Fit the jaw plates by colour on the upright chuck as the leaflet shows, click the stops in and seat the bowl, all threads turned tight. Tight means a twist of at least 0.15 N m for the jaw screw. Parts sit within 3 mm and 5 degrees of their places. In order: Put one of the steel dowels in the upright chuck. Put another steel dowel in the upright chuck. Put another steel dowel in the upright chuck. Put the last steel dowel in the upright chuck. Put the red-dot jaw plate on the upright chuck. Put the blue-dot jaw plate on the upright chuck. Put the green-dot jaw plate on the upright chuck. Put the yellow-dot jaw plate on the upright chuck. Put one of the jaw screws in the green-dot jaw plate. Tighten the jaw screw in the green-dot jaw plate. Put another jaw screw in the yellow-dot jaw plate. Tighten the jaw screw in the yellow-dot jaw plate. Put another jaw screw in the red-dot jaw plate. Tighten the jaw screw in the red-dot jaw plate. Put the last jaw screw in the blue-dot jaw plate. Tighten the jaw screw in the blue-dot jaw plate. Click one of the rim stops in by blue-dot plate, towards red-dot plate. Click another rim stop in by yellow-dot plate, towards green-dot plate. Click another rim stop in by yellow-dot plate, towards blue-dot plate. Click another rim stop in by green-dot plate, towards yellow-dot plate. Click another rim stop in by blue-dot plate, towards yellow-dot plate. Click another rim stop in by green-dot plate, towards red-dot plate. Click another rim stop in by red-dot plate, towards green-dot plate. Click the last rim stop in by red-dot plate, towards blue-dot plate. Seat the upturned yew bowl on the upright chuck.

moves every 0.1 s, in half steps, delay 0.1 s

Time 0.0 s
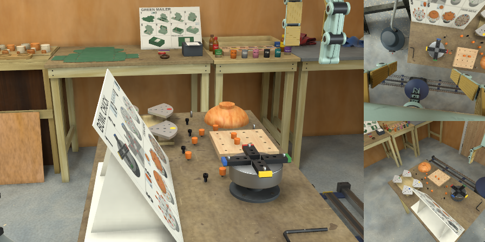C520 R562540461500600500489500599176e662394466

hold
B500498500
B500492500
B500484500
B500476500
B500468500
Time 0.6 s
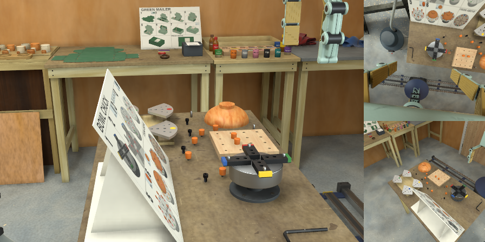C520 R562540464500600500489500599176e662394469

B500460500
B500453501
B500447501
B500442501
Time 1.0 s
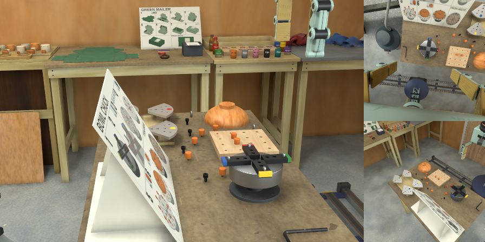C520 R560540479500600500489500599176e660394484

B499438500
B499434500
B500432500
B500429500
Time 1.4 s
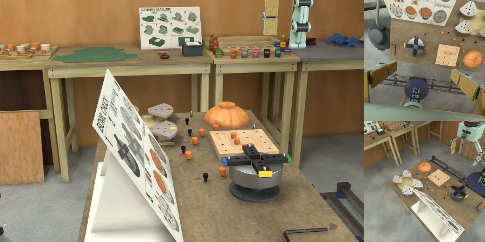C520 R557540504500600500489500599176e658394509

B500429500
B500429501
B499431501
B499432501
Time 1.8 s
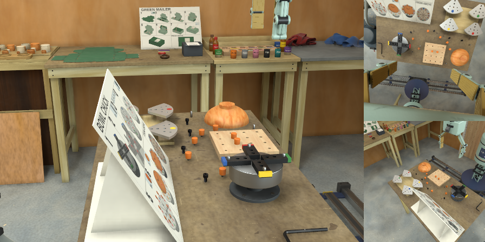C520 R554540533500600500489500599176e654394538

B500435500
B500439500
B500444500
B500450500
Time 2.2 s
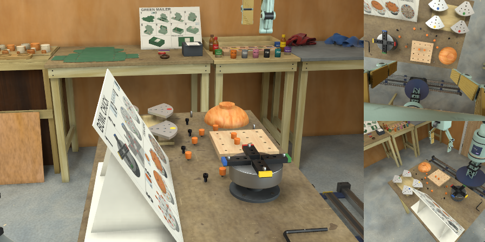C520 R551540559500600500488500599176e651394564

B499457500
B499464501
B500471501
B500478500
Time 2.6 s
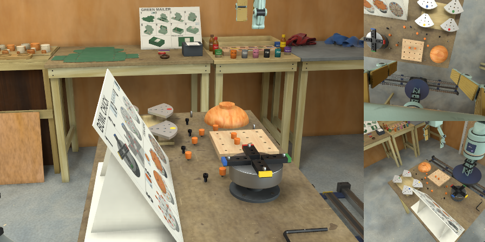C520 R549540577500600499488501599176e650394583

B500486500
hold
hold
hold
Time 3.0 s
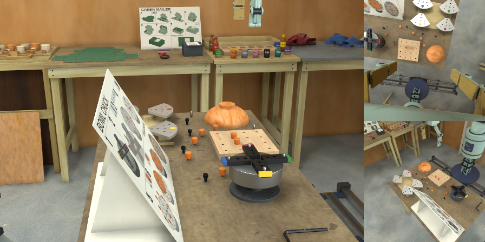C520 R548540584500600499488501599176e649394589

hold
hold
hold
R500502500
R500510500e500508500
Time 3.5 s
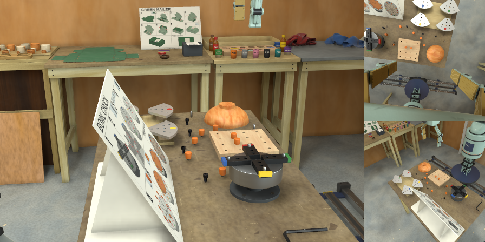C520 R548540583500600500488500599176e649394589

R500522500e500522500
R500538500e500538500
R500550500e498546499
R500554500e496548500
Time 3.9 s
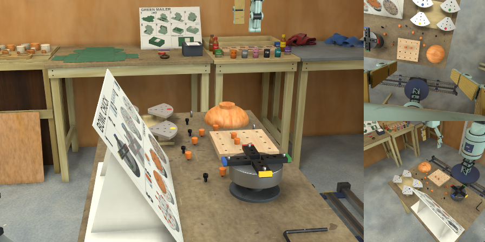C520 R548545583500600500488500599176e648398589

R500552500e497546501
R500546500e500544500
R500542500e502542501
R500538500e502542501
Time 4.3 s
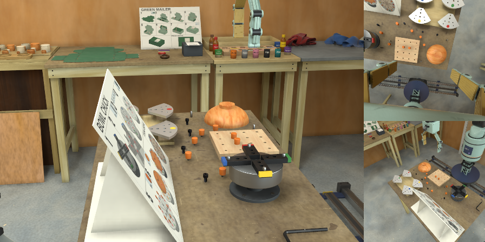C520 R548555583500600500488500599176e648408589

R500542500e500544500
R500544500e500544500
R500544500e500544500
R500538500e503542499
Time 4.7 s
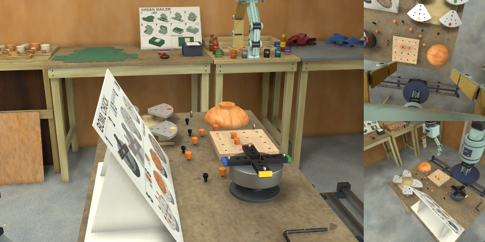C520 R548564583500600500488500599176e648416589

R500528500e506538501
R500514500
hold
hold
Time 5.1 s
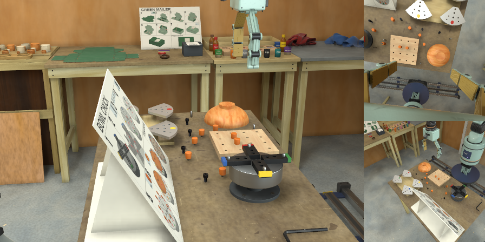C520 R548570583500600500488500599176e649424589

hold
hold
R505520498500500500460
R511544494500500500460
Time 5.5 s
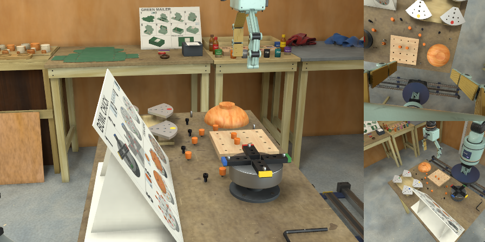C520 R548570583500600500488500599176e649423589

R518570490500500500460
R522584490500500500460
R527598488500500500460
R527606488500500500460
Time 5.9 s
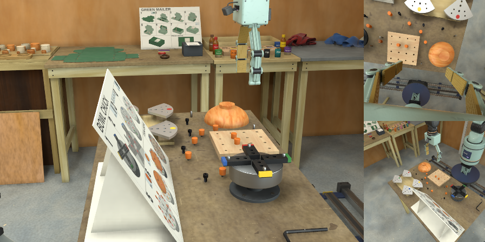C520 R551582582500600500488500599142e645426588

R525602487499500502460
R522594490499502502460
R516576494499502502460
R506558496500500500460
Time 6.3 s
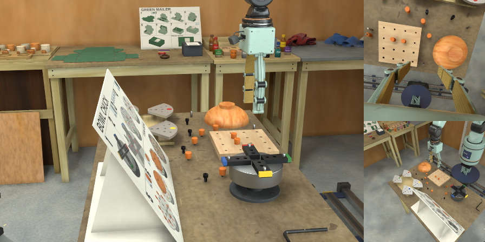C520 R557603579501600500489500599093e636432586

R503534499500498500460
R501520498499500502460
R502508501499500502467
hold
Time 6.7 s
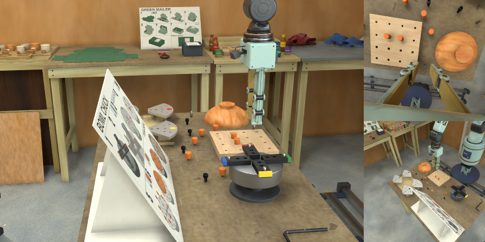C520 R558612579500600500489500599035e631436585

hold
hold
R500512500
R500522500
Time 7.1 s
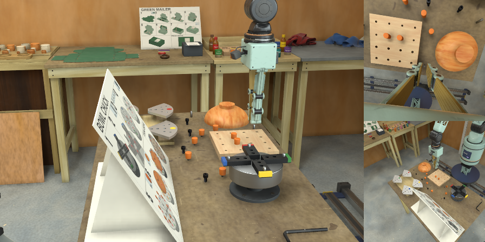C520 R558613579500600500489500599017e631436585

R499524502
R502514501
R502508501
R500506500
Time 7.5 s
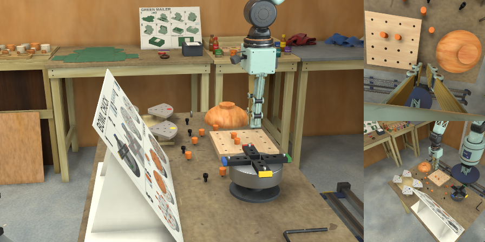C520 R558616579500600500489500599017e629438585

hold
R500502500500500500483
hold
hold
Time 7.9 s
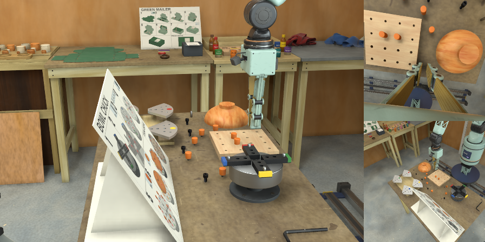C520 R558617579500600500489500599017e628438585

hold
hold
hold
R500496500
R500484496
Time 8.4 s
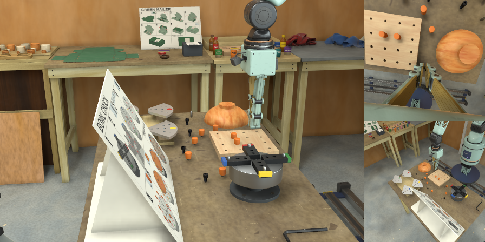C520 R558617579500600500489500599007e628438585

R499470488
R494468469
R491474448
R489478423
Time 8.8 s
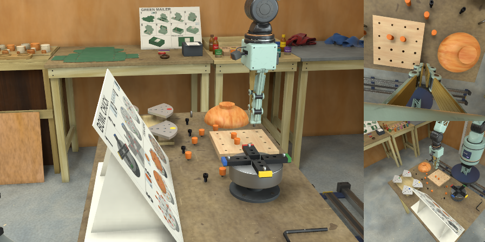C520 R557612575500600500489500599007e631436584

R487476407
R485472397500500500500
R484472394
R485472392
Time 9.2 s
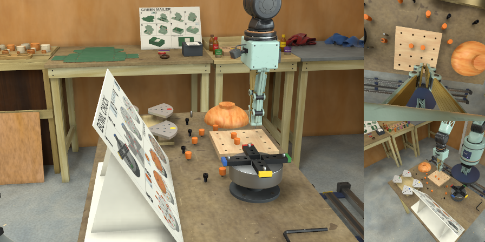C520 R554607556500600502489499599007e633436573

R485472392
R485472392
R485470392
R483470391
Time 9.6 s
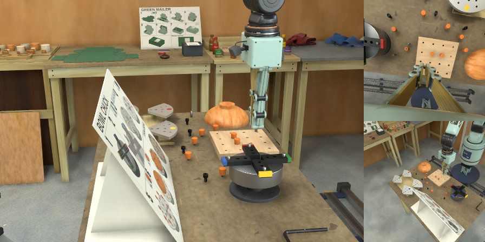C520 R552601534500600502489498599007e634437562

R483470391
R485472392
R485472392
R485472392
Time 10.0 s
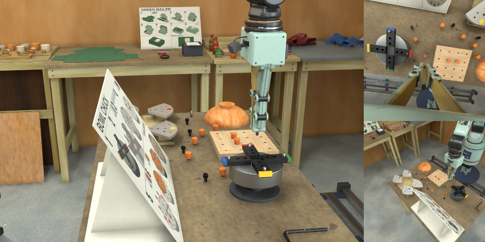C520 R549594511501600501489499599007e635440551

R484472394
R484472394
R483474396
R485482408
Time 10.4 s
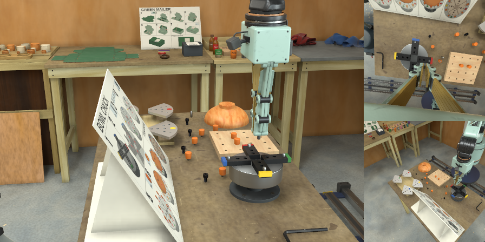C520 R546588489501600501489499599007e635445540

R488498424
R492518446
R494534464
R497540483
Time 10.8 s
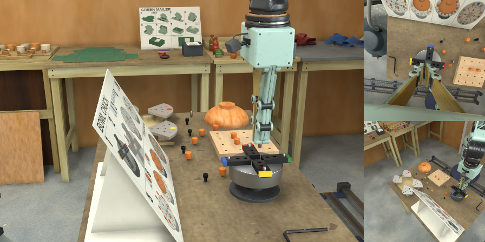C520 R544589475501600501489499599007e633451530

R498530495
R500516500
hold
hold
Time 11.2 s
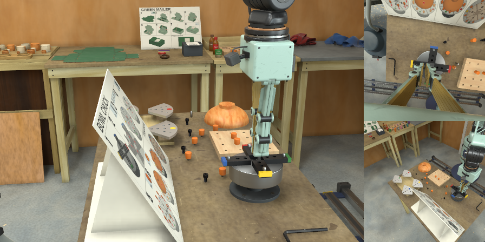C520 R543594473500600500489500599007e631454529

hold
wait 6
R500504500
R502506501
R502508501
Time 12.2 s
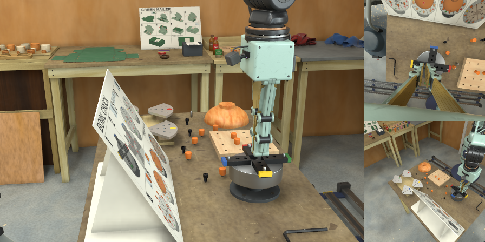C520 R544594473500600500489500599007e631454529

R502504501
R500506500
R500510500
R500512500
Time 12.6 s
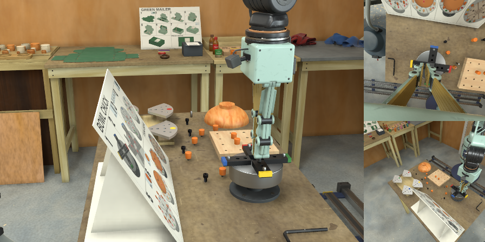C520 R544595474500600500489500599007e631454529

R500512500
R500508500
R500510500
hold
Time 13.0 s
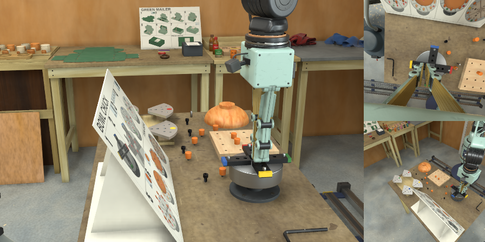C520 R544598474500600500489500599007e630455528

hold
hold
R500502500500500500511
hold
hold
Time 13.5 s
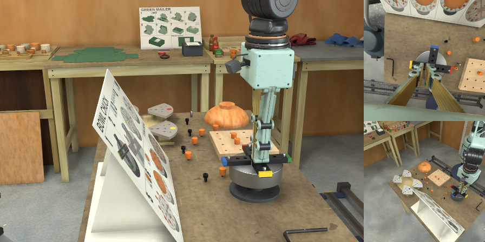C520 R544598474500600500489500599008e630455528

hold
R500496500
R500480500500498500500
R501466503500496500500
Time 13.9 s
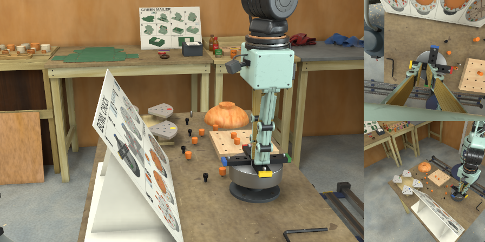C520 R544598474500600500488500599018e630455528

R504466515500492500500
R509480533500486500500
R515492555501476498500
R521496575501468498504
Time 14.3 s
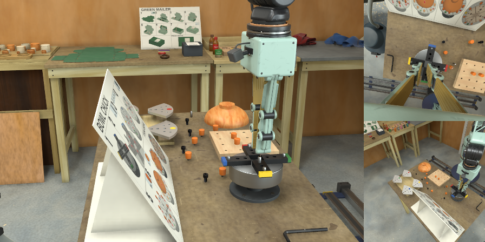C520 R545592478500600500481500598018e633451531

R523500591500460500500
R525506595500456500500
R522522578501458498500
R514544557503464499500
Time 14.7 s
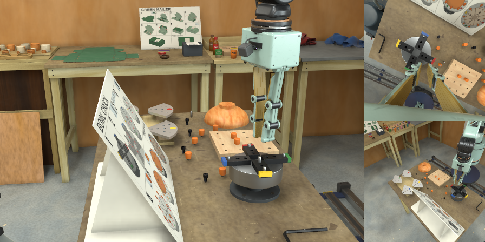C520 R550593496499600499453501588022e636443541

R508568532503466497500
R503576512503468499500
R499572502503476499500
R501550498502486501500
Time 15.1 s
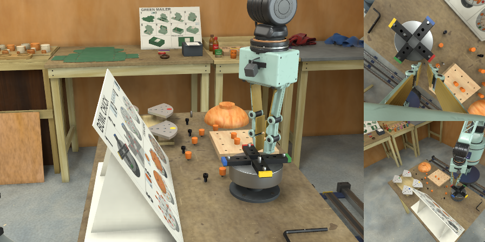C520 R551607502500600499434501575022e632445543

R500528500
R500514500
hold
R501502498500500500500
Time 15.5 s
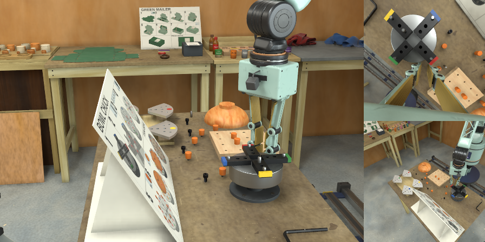C520 R551612502500600500431500572022e629449541

hold
hold
R502480501500500500508
R500458500
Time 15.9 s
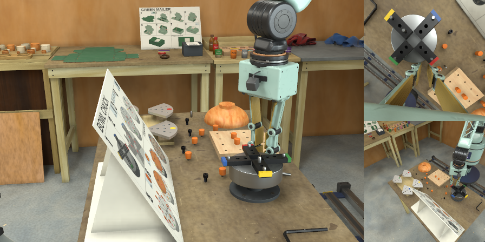C520 R551612502500600500431500572022e629449541

R500430500
R498416499
R500400500
R500392500
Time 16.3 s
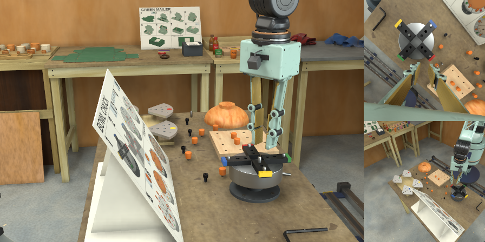C520 R551598502500600500431500572030e635443543

R500400500
R500414500
R500440500
R500468500
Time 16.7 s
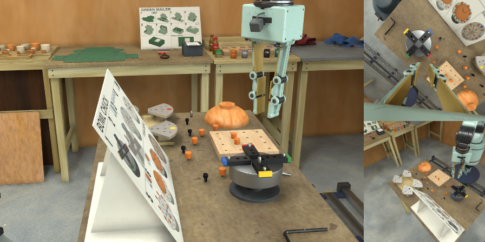C520 R551578502499600500431500572030e643435548

R498504499
R498528499
R500528500
R500516500
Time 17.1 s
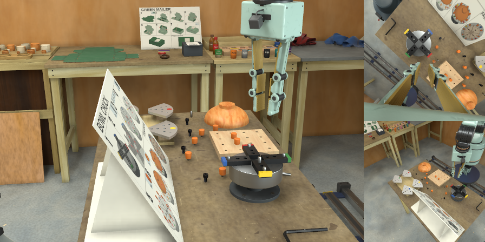C520 R551579502500600500431500572030e643435548

hold
hold
R500502500
R502504501500502500492
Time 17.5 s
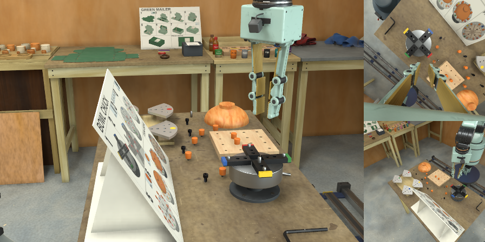C520 R551580502500600500431500572030e642436547

R512516499500510500500
R521530496500522500500
R531546494500534500500
R537554495500544500500
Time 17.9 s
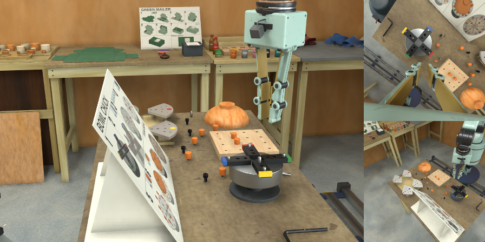C520 R554584501500600500439500579022e642436547

R543560493500554500500
R545560494500560500500
R545562494500560500500
R546562495500560500500
